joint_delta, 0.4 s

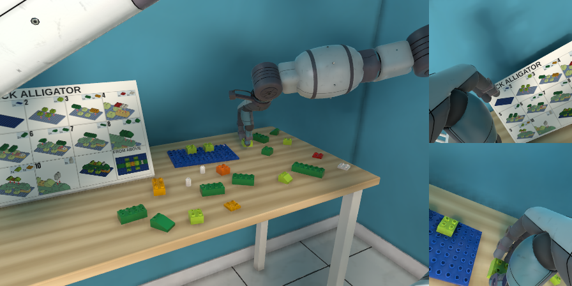R joints 55 42 -75 100 16 -77 89, 673 -193 806, 3 -2 -100, 91 -41 4, 26, tips 21 35 153, 31 80 155, 6 82 154. L joints 33 53 -3 112 50 -89 20, 637 451 1133, 0 0 -100, -100 0 0, 119, tips 21 14 152, 30 -130 154, 6 -130 154. Torso joints 561. Base. Camera -151 461 1199, 78 -50 -37, -53 -85 1

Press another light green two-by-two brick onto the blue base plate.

R527416475442497537444485t504529490i499481494m500491497 L500500501501501500500500 B500500500
